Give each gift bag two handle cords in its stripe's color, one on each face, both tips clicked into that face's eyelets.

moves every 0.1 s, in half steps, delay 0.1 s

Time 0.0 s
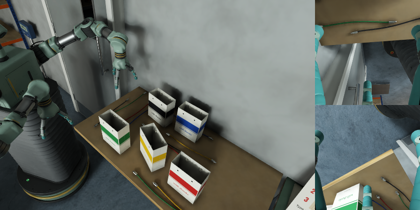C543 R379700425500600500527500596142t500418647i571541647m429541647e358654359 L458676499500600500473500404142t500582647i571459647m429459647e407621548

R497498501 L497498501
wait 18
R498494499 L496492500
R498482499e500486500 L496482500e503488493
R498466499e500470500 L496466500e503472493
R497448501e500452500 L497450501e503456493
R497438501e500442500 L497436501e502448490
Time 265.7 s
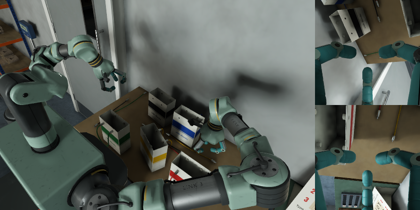C543 R563672377503600503587496550032t500472633i519511633m481511633e564600305 L462644443548586518447545428040t500528632i524486633m476486633e376624459

R526496521503522499500t500505500
R526498521503520499500t500503499i498499499m502499499
R526498521505520498500t500504498i495497497m505497497
R526498521505520498500t500501500i500499500m500501500
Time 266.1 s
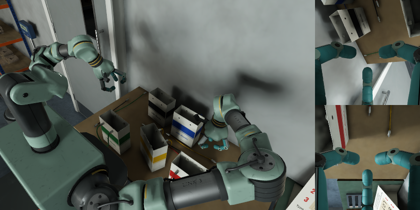C543 R568672381504600504592495538027t500478633i518511633m482510633e564600308 L462644443548586518447545428040t500528632i524486633m476486633e376624459

R526498521504520500500i501501501m498501501
R526498521503520499500
R526498521503522499500
R525506523503522499500
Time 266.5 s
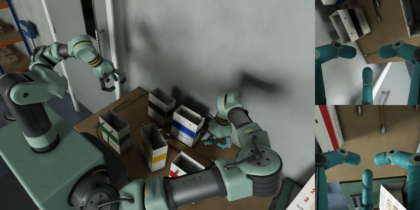C543 R572672385505600506596494526025t500479632i518510633m482510632e564601311 L462644443548586518447545428040t500528632i524486633m476486633e376624459

R525520523504522500500
R526550521504520500500
R529578520504520500500
R528610522503520499500
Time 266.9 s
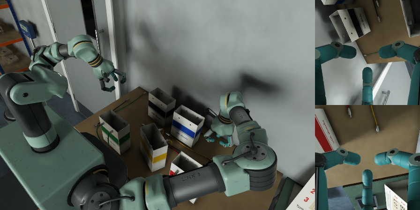C543 R577675389506600507599493514026t500479633i518511633m482510633e564604316 L462644443548586518447545428040t500528632i524486633m476486633e376624459

R528630522504520500500
R526642521504520500500
R525642519504520500500
R520628519504518500500
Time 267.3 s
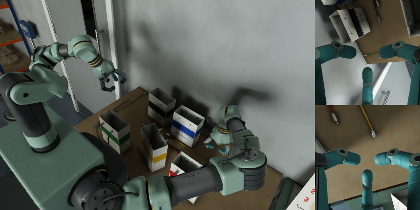C543 R582696393506599508600494501026t500479633i518511633m482510633e565617322 L462644443548586518447545428040t500528632i524486633m476486633e376624459

R518606514503516499500
R511570509503510499500
R507540505503506499500
R502516501
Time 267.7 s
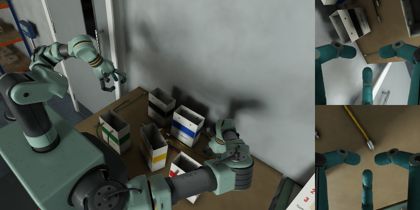C543 R586717397507599509599494491026t500479633i518511633m482510633e564631328 L462644443548586518447545428040t500528632i524486633m476486633e376624459

R500504500
hold
hold
R498506499
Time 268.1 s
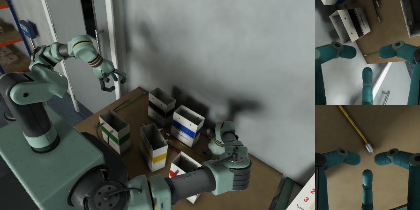C543 R586719397507599510599494490026t500479633i518511633m482510633e564632328 L462644443548586518447545428040t500528632i524486633m476486633e376624459

R500518500
R502538501500502500500
R504552501
R504558501
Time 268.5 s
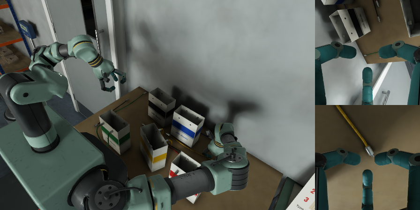C543 R587723398507599510599494490026t500479633i518511633m482510633e564635329 L462644443548586518447545428040t500528632i524486633m476486633e376624459

R503554503t500504500i496497500m504498500
R501542503t500505500
R500530500t500505500i495497500m505497500
R500514500t500504500i495497500m505497500
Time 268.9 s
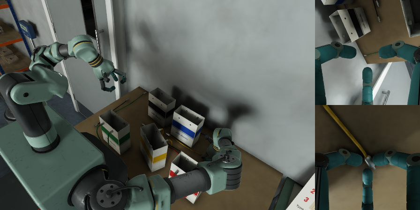C543 R588733398507599509599494490019t500483633i515509633m485509633e562642332 L462644443548586518447545428040t500528632i524486633m476486633e376624459

Rt500504500i495497500m505497500
Rt500499500i499499499m501500500
Rt500502499i495498497m504498498
Rt500504497i492496494m507497495
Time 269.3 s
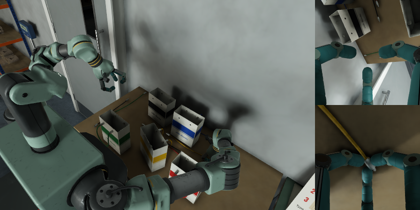C543 R588734398508599510599493489014t500485633i513507634m487507633e561643333 L462644443548586518447545428040t500528632i524486633m476486633e376624459

Rt500506497i490495494m509496495
hold
hold
R497492497
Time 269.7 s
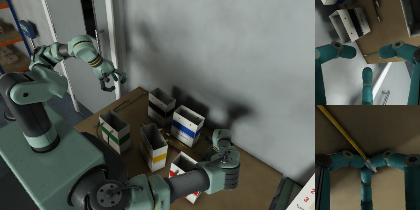C543 R588734399507599510599494490010t500487631i512508633m489504631e561643333 L462644443548586518447545428040t500528632i524486633m476486633e376624459

R496482499
R493456501
R488430504
R481400510
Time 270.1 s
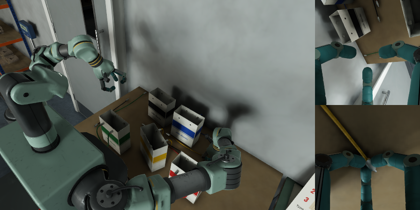C543 R587730399508599510599493490010t500487631i512508633m489503631e562642333 L462644443548586518447545428040t500528632i524486633m476486633e376624459

R472382515
R463372522
R452374528e491414516
R443378535500500500500e486420524
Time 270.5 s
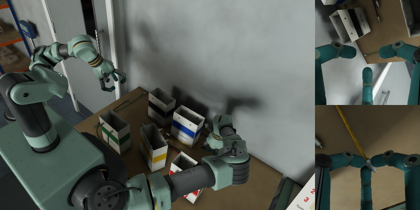C543 R583711402508599510599493490010t500487631i512508633m489503631e563629331 L462644443548586518447545428040t500528632i524486633m476486633e376624459

R435384543
R425394547
R417404555500500500500
R410414559
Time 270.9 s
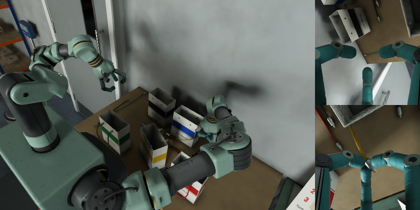C543 R571692410508599510599493489010t500487631i512508633m489503631e561616335 L462644443548586518447545428040t500528632i524486633m476486633e376624459

R406422563
R400434567502500501500
R396444570
R394456570503500499500
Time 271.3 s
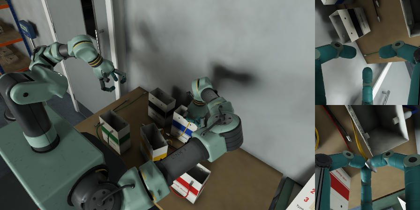C543 R555679421508599510599493489010t500487631i512508633m489503631e554607344 L462644443548586518447545428040t500528632i524486633m476486633e376624459

R400458567
R413450556505500498500
R431436543510500497500
R454412523513504499500
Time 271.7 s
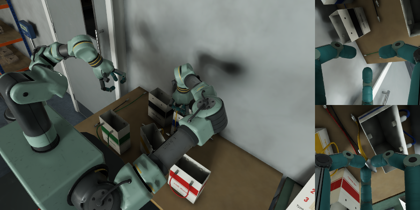C543 R539671433509599512599492489009t500488631i512508633m489503631e544603356 L462644444548586518447545428040t500528632i524486633m476486633e376624459

R471396503514506502500
R480382492517512507500
R478380485519518512500
R473378482520526519500
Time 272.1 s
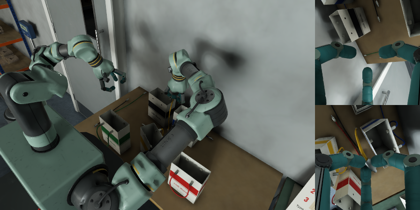C543 R533654435509598520599495484009t500488631i512508633m489503631e541594354 L462644443548586518447545428040t500528632i524486633m476486633e376623459

R465378480520532525500
R458376477518538535500 L507500494
R453378472518542542500 L515504489502502501500
R449378471515546549500 L535512482506506502500
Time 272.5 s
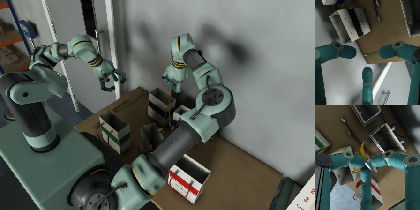C543 R526633433498595531593513466009t500488631i512508633m489503631e543586347 L462644443548586518447545428040t500528632i524486633m476486633e376624459

R446382468511548552500 L555518475509512504500
R447392470506546554500 L578524467510516506500
R449410471503544553500 L594530460512518507500
R454438475498538549500 L600534456512518507500e620508503
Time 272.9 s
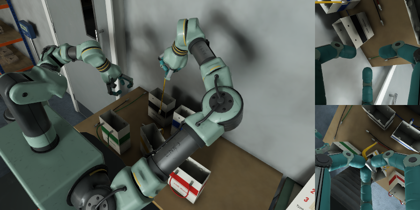C543 R516613428480589540572541444009t500488631i512508633m489503631e544581339 L472648439547586519441547434040t500528632i524486633m476486633e386623460

R460462477495532543500 L601536457513518505500
R466482482494524536500 L599536458513520505500
R474492485494520530500 L594534460513518505500
R479498487494512521500 L581528464511516504500
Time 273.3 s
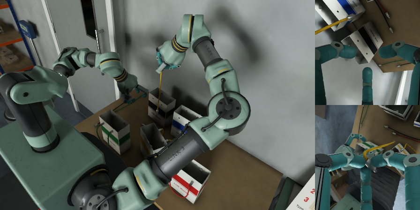C543 R510606425466584543547555431009t500488631i512508633m489503631e547582336 L490655433546587520432549445040t500528632i524486633m476486633e406624460

R485498490496508516500 L564520470509512504500
R490498494 L541512480506510502500e544494487
L522506489e520488493
hold
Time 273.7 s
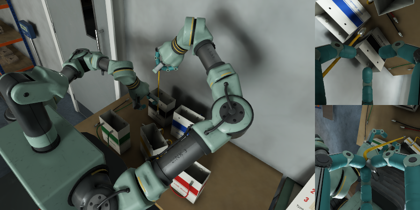C543 R507606424461581543539557428009t500488631i512508633m489503631e548584336 L501659428545587521427549452040t500528632i524486633m476486633e419623457

hold
hold
hold
hold
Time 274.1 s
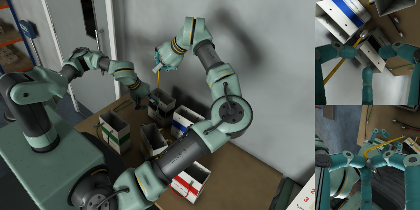C543 R507606424461581543539557428009t500488631i512508633m489503631e548584336 L501659428545587521427550453040t500528632i524486633m476486633e420621457

hold
hold
hold
hold
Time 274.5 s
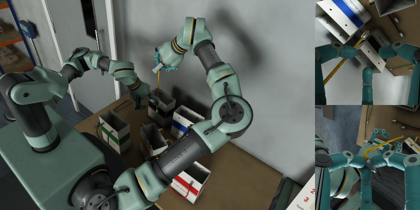C543 R507606424461581543539557428009t500488631i512508633m489503631e548584336 L501659428545587521427550453040t500528632i524486633m476486633e420622457

hold
hold
hold
hold
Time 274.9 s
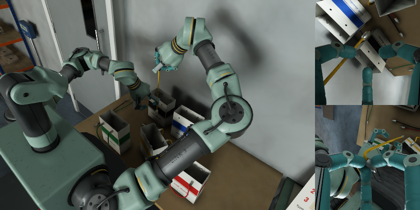C543 R507606424461581543539557428009t500488631i512508633m489503631e548584336 L501659428545587521427550453040t500528632i524486633m476486633e420622457

hold
hold
hold
hold
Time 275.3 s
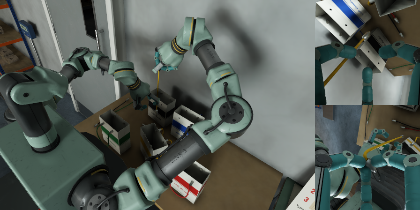C543 R507606424461581543539557428009t500488631i512508633m489503631e548584336 L501659428545587521427550453040t500528632i524486633m476486633e420622457

hold
hold
hold
hold
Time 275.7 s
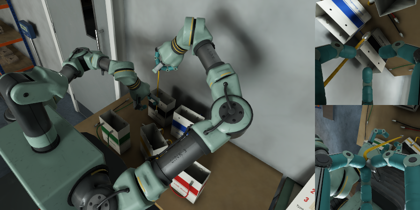C543 R507606424461581543539557428009t500488631i512508633m489503631e548584336 L501659428545587521427550453040t500528632i524486633m476486633e420622457

hold
hold
hold
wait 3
L501502496
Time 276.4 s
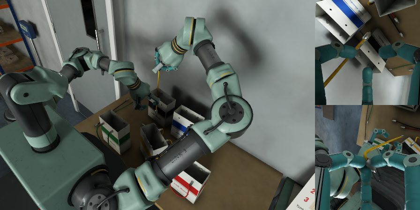C543 R507606424461581543539557428009t500488631i512508633m489503631e548584336 L501659428545587521427550453040t500528632i524486633m476486633e420622457

L505510498
L513524499498500499500
L520534499t500495500i496502500m504502500
L525542502498502499500t500494500i496503500m505503500
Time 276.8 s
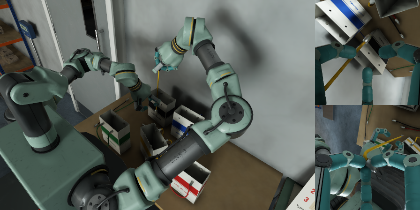C543 R507606424461581543539557428009t500488631i512508633m489503631e548584336 L503661428545587520427549452040t500528632i524486633m476486633e420623457

L528544500498502499500i496503500
L526544500496502500500t500497500i496503500m505503500
L522538498t500498500i496502500m505503500
L515528500498502499500t500498500i495502500m505503500
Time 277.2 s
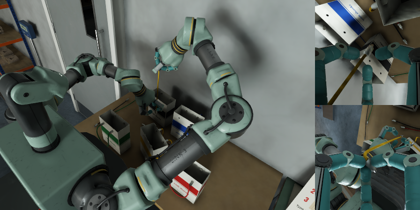C543 R507606424461581543539557428009t500488631i512508633m489503631e548584336 L508669428545587518427548452027t500522632i519489633m482489633e423629456

L509516499t500497500i495502500m505503500
Lt500496500i496503500m505503500
Lt500496500i496503500m505503500
Lt500496500i496503500m505503500
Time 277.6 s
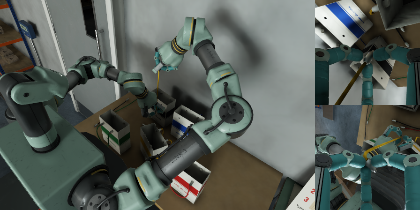C543 R507606424461581543539557428009t500488631i512508633m489503631e548584336 L509673428546587518426548453016t500518632i514492633m488493633e424632456

Lt500496500i495503500m505503499
Lt500496500i495503500m505503499
Lt500497498i495502496m505503496
Lt500491493i487507488m513508488
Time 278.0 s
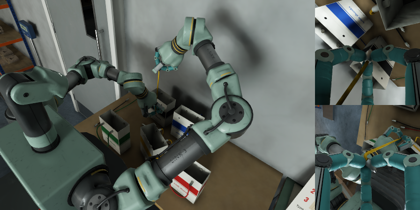C543 R507606424461581543539557428009t500488631i512508633m489503631e548584336 L509673428546587518426548453009t500515633i511494634m491495634e424632456

Lt500485487i480511479m520512479
Lt500483486i479512479m521512478
Lt500484487i479512480m521512480
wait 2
R502504494500502500500
R507514492
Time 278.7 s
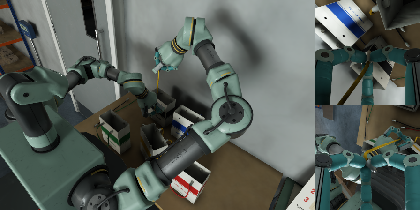C543 R507606424461581543539557428009t500488631i512508633m489503631e548584336 L509673428546587518426548453007t500514632i509495632m492496632e424632456

R520532487498504499500 L498492499496496499500
R532548480499506497500 L496484500489492496500
R545568473499508497500 L491470505478482491500
R556582469499508497500 L488458508467474487500e468526509
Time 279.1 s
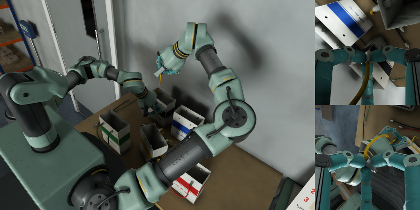C543 R510611423462582543538556426009t500488631i512508633m489503631e551587333 L509672428546587517428548450007t500514632i509495632m492496632e424632456

R562594464498508499500 L485440511452462485500e467532508
R564596463497508497500 L483426515440454482500t500482487i478513479m523513478
R562598464497510497500 L479410520427448484500
R556596469497512497500 L477402521418444484500
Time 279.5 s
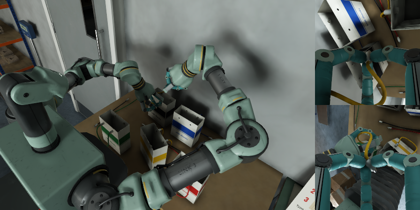C543 R521627417465582545534556424009t500488631i512508633m489503631e559596325 L507663430552586504444538426007t500514632i509495632m492495632e418636457

R536590480499516497500 L476398523412442488500
R512582492498520495500 L477400521409442491500
R478568511499528493500 L476400523406446497500
R448560527499534493500 L475400520405448501500e501524496
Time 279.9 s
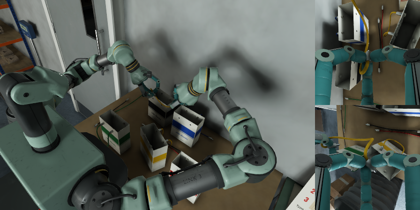C543 R529643414471584546529554421009t500488631i512508633m489503631e563604319 L504646433561577482475496403006t500514633i510495632m493495632e412640458

R417552546499542491500 L474400522405452507500e510516496
R393550558501548492500 L477400521403456511500e515512495
R379550566506552491500 L477402521403460515500e517504496
R374550566507554492500 L477404519405464518500e521500496
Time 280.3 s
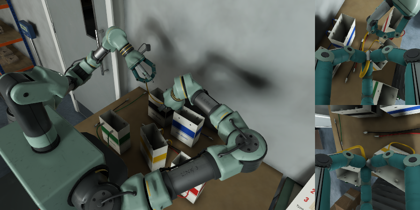C543 R518653420486585551513552416009t500488631i512508633m489503631e560603329 L500629437568562460504443418006t500514633i510495632m493495632e412643458

R377548565511554494500 L481412516413470519500e524500494
R384544563513552494500 L483422515423476519500e524498494
R400540555514544497500t500500499i496496496m502502498 L487438510438484514500
R417534544514536497500t500492501i504501499m494506501 L490452504454488512500
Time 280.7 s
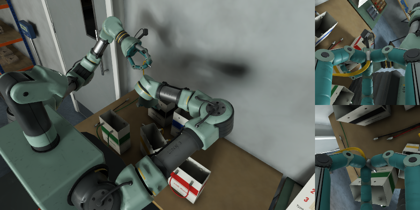C543 R497662432507583556489556418009t500488631i512508633m489503631e545600354 L497613440571543445525411462006t500514633i510495632m493495632e416643457

R441524530512528498500t500487501i510504499m489510501 L496468500471494508500
R458516520509520499500t500488501i510505500m489509501 L500480496485496505500
R477506508m492505501 L500490494493498501500
R490502503t500498500m497502501
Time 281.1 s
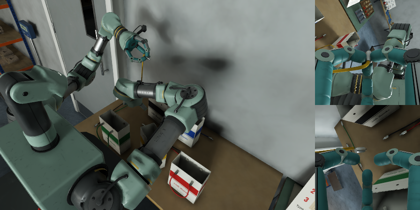C543 R486668440519578559475562426030t500476632i519511632m481511632e531602368 L496606441572535440531406484006t500514633i510495632m493495632e418643457

hold
hold
hold
hold
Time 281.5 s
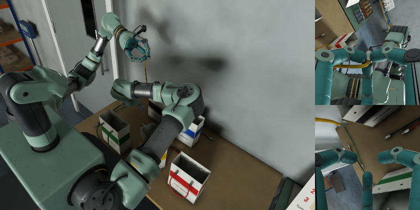C543 R484668440520578559473563427036t500474632i523513632m477513633e530602369 L496606441572534440532406485006t500514633i510495632m493495632e418643457

hold
hold
R502496494
L501498496
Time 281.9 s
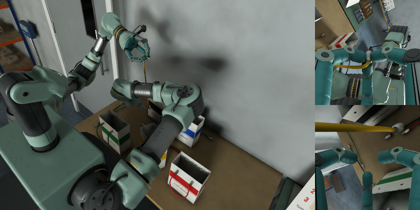C543 R484668441519578559474563427036t500474632i523513632m478513633e530602369 L496606441572534440532406485006t500514633i510495632m493495632e418643457

hold
R500498496
hold
hold
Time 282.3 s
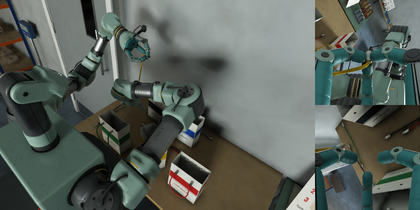C543 R485668440519578559473563427036t500474632i523513632m478513633e530602369 L496606441572534440532406485006t500514633i510495632m493495632e418643457

R498488488
R496476479
R497464464498498499500
R505462450493494497500
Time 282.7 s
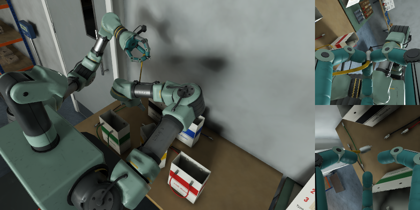C543 R484667439520578559474563427036t500474632i523513632m478513633e530601369 L496606441572534440532406485006t500514633i510495632m493495632e418643457

R526472435486486492500
R548490422477476488500
R571506410469466485500e567480424
R585514401463458485500t500497500i503502500m497502500e572484412
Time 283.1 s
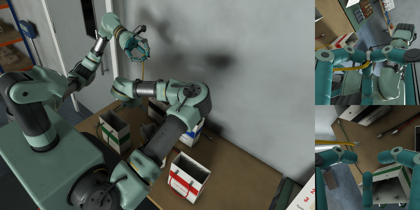C543 R487662430518581555481558421036t500474632i523513632m478513633e535596362 L496606441572534440531406485006t500514633i510495632m493495632e418643457

R584516402462450482500t500492504i510506507m490506507
R571516414462442482500t500487511i515509513m484509513
R550514436465432480500t500477513i520512512m479512512
R532514457468426478500t500473509i523513507m477513507
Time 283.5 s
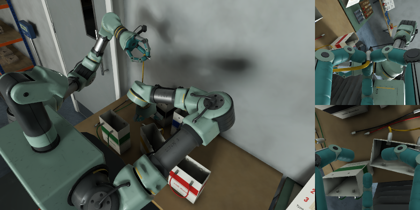C543 R501666413513590541510540409055t500466637i532518640m469518640e546592347 L496606441572534440532406485006t500514633i510495632m493495632e418643457

R517510474470420477500t500473504i522513503m479512502
R511512483472416478500
R507512488473412481500t500490500
R507512488474412483500i502501499
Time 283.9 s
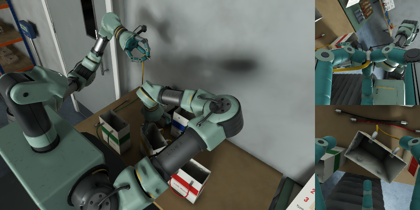C543 R506668407509595529555519419115t500435647i557533647m443533647e548590343 L496606441572534440532406485006t500514633i510495632m493495632e417643457

R507510488476410486500
R507510488477410487500
R505512487478410489500
R505514487480410492500
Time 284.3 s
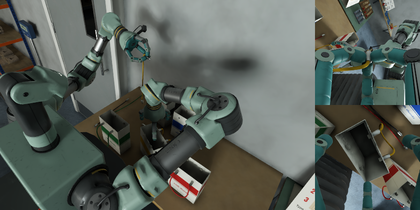C543 R507671405506598518590503457121t500431647i559534647m441534647e547589344 L496606441572534440532406485006t500514633i510495632m493495632e418643457

R505512487480408496500
R507512488479410498500
R507510488481418499500
R506510490485430500500
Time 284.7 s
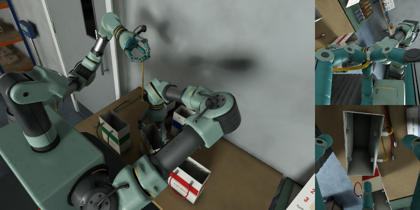C543 R508673403502600508600497509121t500431647i559534646m441534647e546590345 L496606441572534440532406485006t500514633i510495632m493495632e418643457

R504506491490448503500
R503502493495466502500
R500500494497482501500
hold
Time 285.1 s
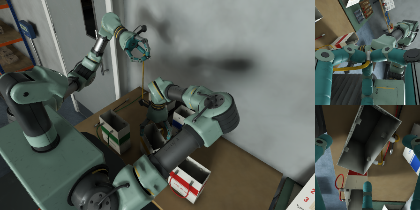C543 R509675402500600501590500543121t500431647i559534646m441534647e546591346 L496606441572534440532406485006t500514633i510495632m493495632e418643457

hold
hold
R500504500
R503512503500502500500
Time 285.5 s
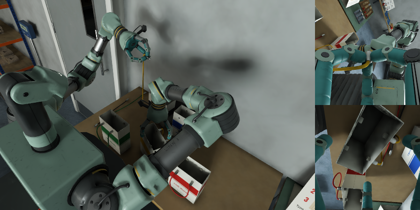C543 R509675402500600500589500546121t500431647i559534646m441534647e546591347 L496606441572534440532406485006t500514633i510495632m493495632e417643457

R505526504
R504536506
R503552503500502500500
R502566501t500505500i496498500m503498500
